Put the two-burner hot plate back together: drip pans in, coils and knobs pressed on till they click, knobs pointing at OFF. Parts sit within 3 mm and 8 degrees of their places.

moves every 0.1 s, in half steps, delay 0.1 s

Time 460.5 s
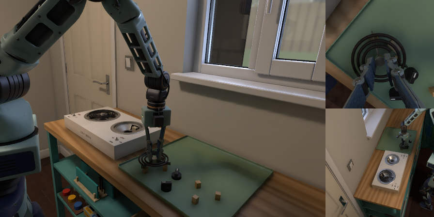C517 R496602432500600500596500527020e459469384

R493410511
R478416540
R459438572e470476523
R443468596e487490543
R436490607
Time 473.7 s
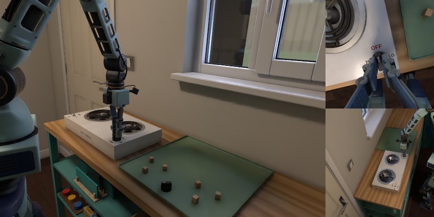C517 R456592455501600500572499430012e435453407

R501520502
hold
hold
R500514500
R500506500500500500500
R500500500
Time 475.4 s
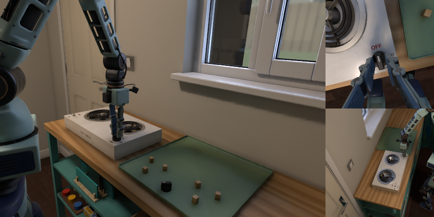C517 R456591455501600500572499430025e434452406

hold
R500484500
R501468497
R514468485500506500500
R532478470500514500500
R553492447500522500500e505498466
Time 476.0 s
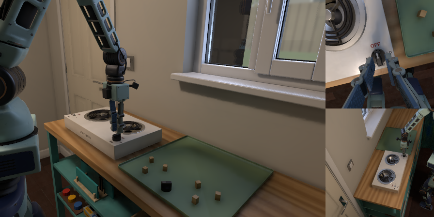C517 R458586453501600500570499428025e430449402

R573502425500530500500
R582512414501536502500
R587522410500538500500
R586528412500536500500
R587532410499536498500
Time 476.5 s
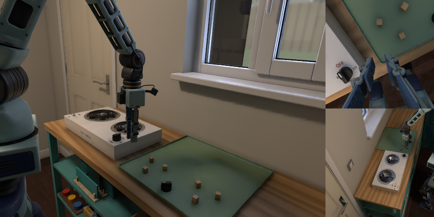C517 R477588434500600500548500412025e435451394

R586534412499536498500
R583532416499536498500
R580530419497534499500
R571526426497530499500
R552520448499522498500
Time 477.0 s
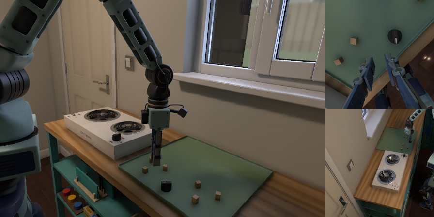C517 R502597408499600500513500401025e451461385

R531512468499512498500
R512504487499504498500
hold
hold
R500510500e507506495
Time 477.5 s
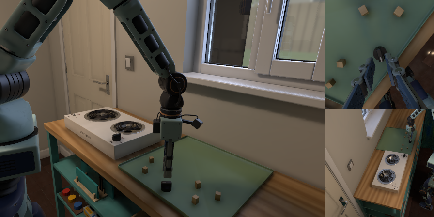C517 R507599402500600500505500400025e453463383

R500518500500502500500
R502522499
R502522499
R501526497
R501526497
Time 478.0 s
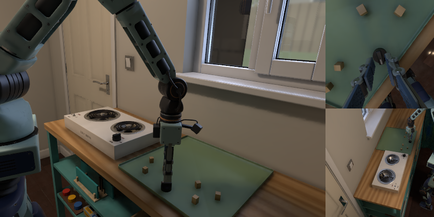C517 R508605402500600500504500400025e457466383

R500524500
R501518502
R500512500
R500508500
hold
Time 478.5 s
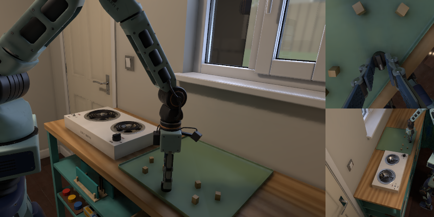C517 R508610402500600500504500400025e459469383

R500502500
R500500500500500500475
R500500500
hold
hold
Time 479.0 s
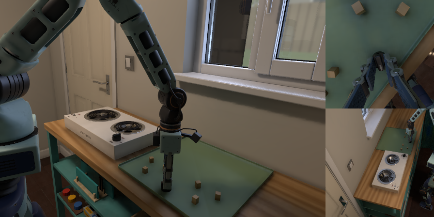C517 R508610402500600500504500400015e459469384

hold
hold
hold
hold
R500484500
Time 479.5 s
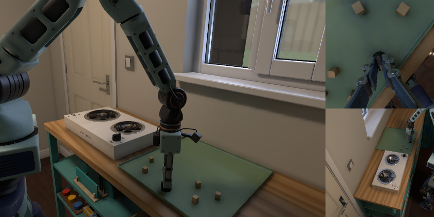C517 R508610402500600500504500400012e459469383

R500462500
R498432501
R493410505500496500500
R481402519500482500500
R465410533499466503500
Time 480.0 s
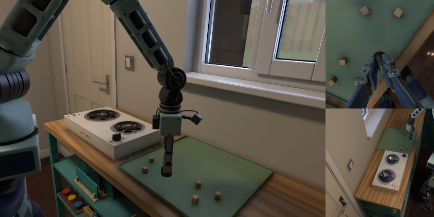C517 R507593403501600500507500400012e451461383

R447442553499448503500
R433474568501434502500
R427494575501428502500e472484510
R425500575501428502500e478488510
R426500573500430500500e481490513
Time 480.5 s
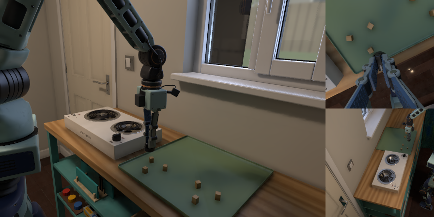C517 R488583421500600500564500423012e436451386

R428500572500430500500
R426500573501428502500
R428500572501430502500
R426500573501430502500
R428500572501430502500
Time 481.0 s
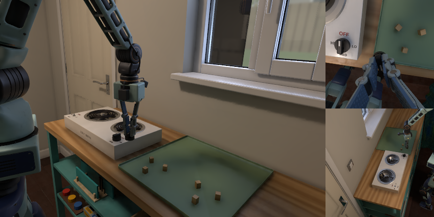C517 R468582442501600500598499480012e432449392

R428502572501430502500
R427502575501430502500
R428500572501430502500
R430500571501430502500e523516528
R430500571503432501500e527520533
